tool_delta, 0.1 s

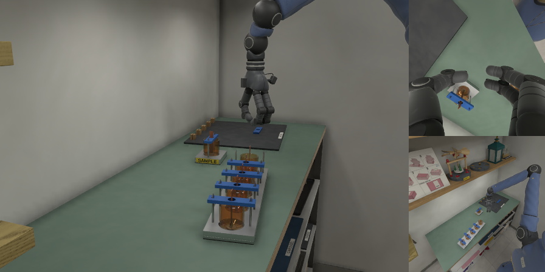R 166 290 1290, 0 100 -1, 41 -1 -91, 32, tips 0 -28 159, 15 26 160, -15 26 160. Base. Camera 415, 0 25 97, 100 0 0

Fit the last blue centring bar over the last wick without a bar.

R531453500501501486501t500500500i500500500m500500500 B500500500
